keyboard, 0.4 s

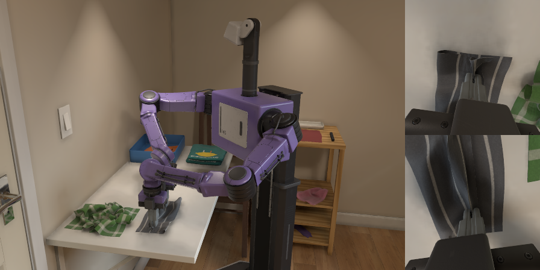R -157 730 1356, 0 100 0, -98 0 20, 2. L -182 729 1207, 0 100 0, -98 0 20, 2. Base. Camera 1526, 0 31 95, 100 0 0

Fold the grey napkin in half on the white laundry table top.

R> d2 r10 w3 k1 l5 z2 L> a1 r11 w1 k1 l5 z2
